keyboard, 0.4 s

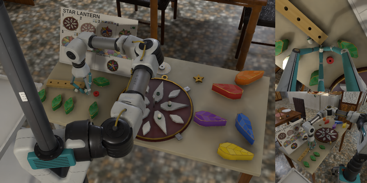R -313 1292 1049, 0 100 0, 100 0 4, 13, tips 0 -14 199, 12 8 199, -9 5 198. Base. Camera 1304, -3 78 63, 100 4 0

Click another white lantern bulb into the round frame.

> r10 x13 middle 0 1 0
